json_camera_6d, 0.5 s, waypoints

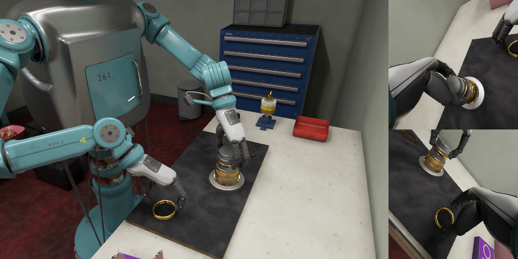R -78 178 673, 2 86 51, 97 10 -21, 65, tips 15 7 124, 21 88 126, 4 88 126. L 93 76 738, -3 82 57, -52 -50 69, 58, tips 15 -9 124, 22 -82 125, 4 -83 125. Base. Camera 541, -2 -86 -50
{"right": {"position": [-0.078, 0.178, 0.673], "rotation": [0.236, -0.495, 0.836, 0.972, 0.105, -0.212], "gripper": 0.065, "thumb": [0.015, 0.007, 0.124], "index": [0.021, 0.088, 0.126], "middle": [0.004, 0.088, 0.126]}, "left": {"position": [0.093, 0.076, 0.738], "rotation": [-0.853, 0.274, -0.443, -0.520, -0.503, 0.690], "gripper": 0.058, "thumb": [0.015, -0.009, 0.124], "index": [0.022, -0.082, 0.125], "middle": [0.004, -0.083, 0.125]}, "base": [0.000, 0.000, 0.000]}

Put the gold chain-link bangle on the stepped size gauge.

{"right": {"position": [-0.078, 0.194, 0.682], "rotation": [0.236, -0.495, 0.836, 0.972, 0.105, -0.212], "gripper": 0.065, "thumb": [0.015, 0.007, 0.124], "index": [0.021, 0.087, 0.126], "middle": [0.004, 0.087, 0.126]}, "left": {"position": [0.093, 0.085, 0.746], "rotation": [-0.854, 0.273, -0.443, -0.521, -0.430, 0.737], "gripper": 0.043, "thumb": [0.015, -0.015, 0.124], "index": [0.021, -0.077, 0.125], "middle": [0.004, -0.082, 0.125]}, "base": [0.000, 0.000, 0.000]}
